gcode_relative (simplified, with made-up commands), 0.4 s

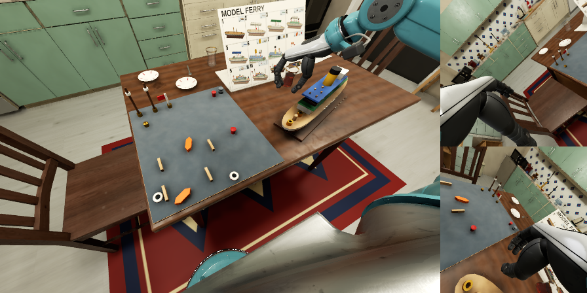R 489 -389 171, -1 0 -100, 92 39 -1, 29, tips 15 25 124, 24 69 125, 7 69 125. L 417 380 400, 0 0 -100, -100 0 0, 96, tips 15 12 123, 21 -106 124, 4 -106 125. Base. Head -26 54. Camera 202 -32 439, 52 -25 -81, -43 -90 0

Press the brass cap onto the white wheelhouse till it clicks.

T1 G91 G1 X22.6 Y90.4 Z-21.8 A-0.2 B-0.2 C-2.1 S29.2
